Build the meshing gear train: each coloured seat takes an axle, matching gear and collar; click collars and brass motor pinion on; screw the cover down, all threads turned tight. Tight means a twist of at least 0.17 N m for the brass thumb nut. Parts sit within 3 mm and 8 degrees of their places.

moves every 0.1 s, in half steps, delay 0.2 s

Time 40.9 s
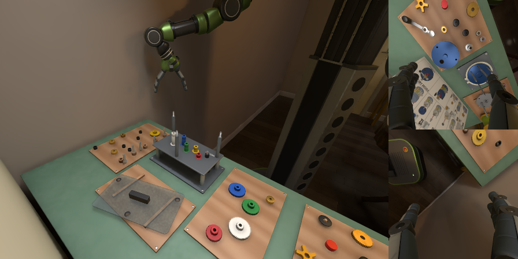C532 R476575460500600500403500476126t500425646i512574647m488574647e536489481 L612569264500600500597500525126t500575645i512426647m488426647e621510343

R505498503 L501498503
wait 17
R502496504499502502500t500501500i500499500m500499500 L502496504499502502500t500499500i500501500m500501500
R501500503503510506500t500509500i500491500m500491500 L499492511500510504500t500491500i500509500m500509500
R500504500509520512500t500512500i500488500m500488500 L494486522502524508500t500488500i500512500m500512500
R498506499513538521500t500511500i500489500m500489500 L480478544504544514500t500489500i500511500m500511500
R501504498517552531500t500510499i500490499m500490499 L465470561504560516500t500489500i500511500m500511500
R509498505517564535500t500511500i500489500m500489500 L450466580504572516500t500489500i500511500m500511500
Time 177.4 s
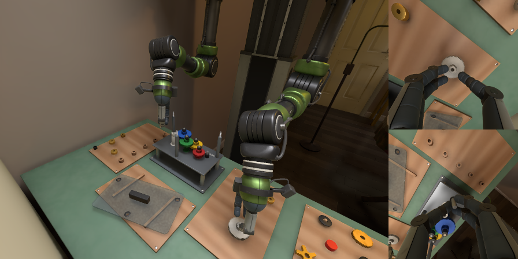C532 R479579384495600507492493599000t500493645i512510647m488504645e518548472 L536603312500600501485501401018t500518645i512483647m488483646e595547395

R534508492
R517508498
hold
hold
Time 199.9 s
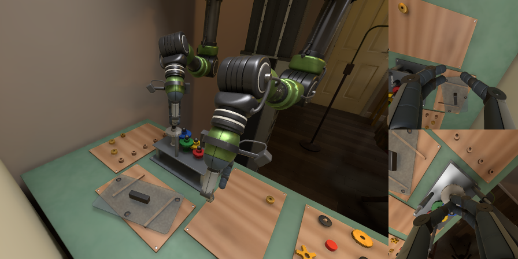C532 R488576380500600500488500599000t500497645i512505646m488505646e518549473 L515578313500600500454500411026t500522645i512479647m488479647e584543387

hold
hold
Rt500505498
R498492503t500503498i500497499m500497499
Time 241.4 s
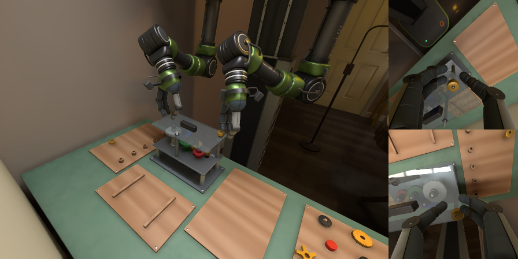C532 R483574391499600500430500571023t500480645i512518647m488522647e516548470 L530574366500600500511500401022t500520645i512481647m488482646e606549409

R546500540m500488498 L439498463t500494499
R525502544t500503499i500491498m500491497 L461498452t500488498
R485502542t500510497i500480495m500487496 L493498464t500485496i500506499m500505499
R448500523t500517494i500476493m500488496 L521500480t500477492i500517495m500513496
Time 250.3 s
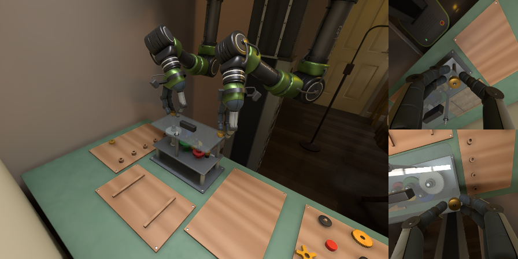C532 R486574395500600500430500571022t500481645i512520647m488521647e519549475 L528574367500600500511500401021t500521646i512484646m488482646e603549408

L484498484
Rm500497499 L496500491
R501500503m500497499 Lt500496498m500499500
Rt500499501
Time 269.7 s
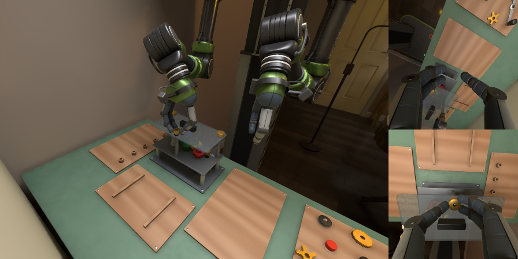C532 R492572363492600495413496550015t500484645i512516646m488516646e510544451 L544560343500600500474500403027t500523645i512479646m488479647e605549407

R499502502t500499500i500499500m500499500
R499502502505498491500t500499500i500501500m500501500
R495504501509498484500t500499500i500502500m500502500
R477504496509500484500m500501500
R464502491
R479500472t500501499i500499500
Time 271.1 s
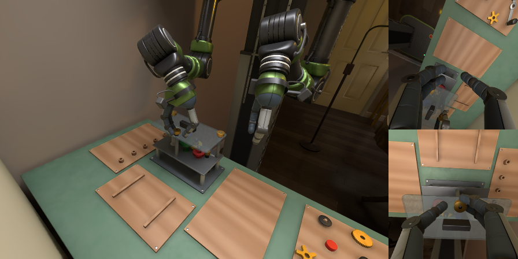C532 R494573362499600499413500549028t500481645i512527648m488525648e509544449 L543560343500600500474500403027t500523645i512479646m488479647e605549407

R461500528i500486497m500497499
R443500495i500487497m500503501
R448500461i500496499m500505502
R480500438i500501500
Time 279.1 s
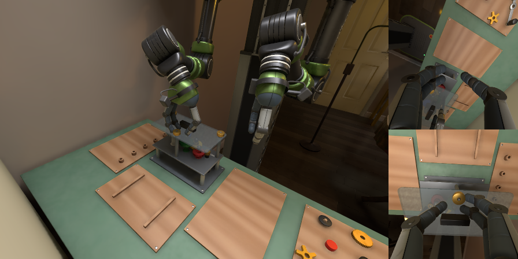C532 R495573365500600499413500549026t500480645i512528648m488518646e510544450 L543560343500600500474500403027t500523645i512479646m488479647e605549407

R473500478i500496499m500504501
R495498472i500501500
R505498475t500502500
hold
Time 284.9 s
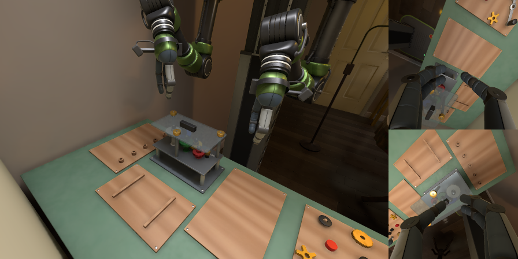C532 R482549378500600500462500593026t500478646i512521646m488521646e508545455 L544560343500600500474500403027t500523645i512479646m488479647e605549407

hold
hold
hold
hold
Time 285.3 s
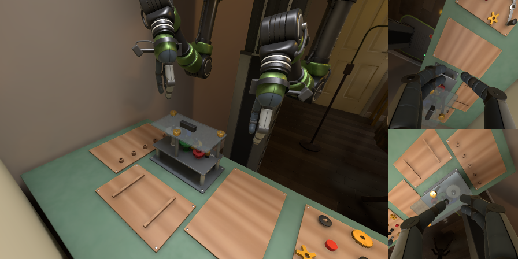C532 R482549378500600500462500593026t500478646i512521646m488521646e508545455 L544560343500600500474500403027t500523645i512479646m488479647e605549407

hold
hold
hold
hold
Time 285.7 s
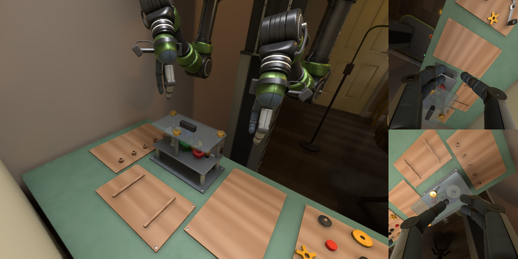C532 R482549378500600500462500593026t500478646i512521646m488521646e508545455 L544560343500600500474500403027t500523645i512479646m488479647e605549407

done
